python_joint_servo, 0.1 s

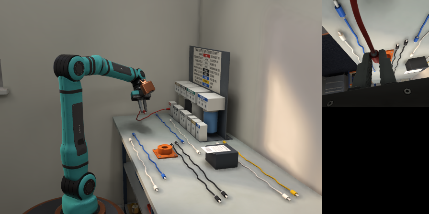R joints -41 -6 112 -29 99 131, 464 205 147, 2 -62 -79, 100 3 0, 13. Camera -33 -1621 623, 30 92 -24, 95 -31 0
arm.servo_j([-0.710, -0.100, 1.958, -0.506, 1.720, 2.288])
arm.gripper.move(0.013)

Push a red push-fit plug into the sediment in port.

arm.servo_j([-0.777, -0.065, 1.861, -0.563, 1.704, 2.137])
arm.gripper.move(0.000)
